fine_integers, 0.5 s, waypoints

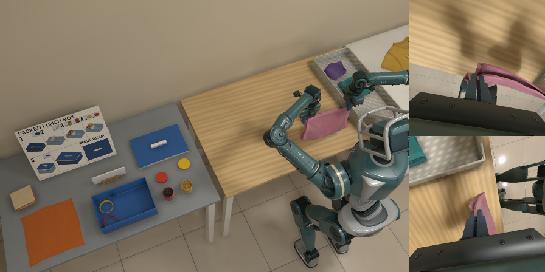R 382 -121 1019, -9 0 -100, -100 4 9, 3. L 399 128 1019, -8 0 -100, 5 -100 0, 4. Base. Camera -409 993 2601, 49 -19 -85, -38 -93 -1
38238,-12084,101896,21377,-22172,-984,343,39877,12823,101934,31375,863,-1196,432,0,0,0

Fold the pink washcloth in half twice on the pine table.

30776,-11458,110205,21564,-21514,-1353,0,31074,13553,110223,31316,1401,-2058,404,4,-7,-2
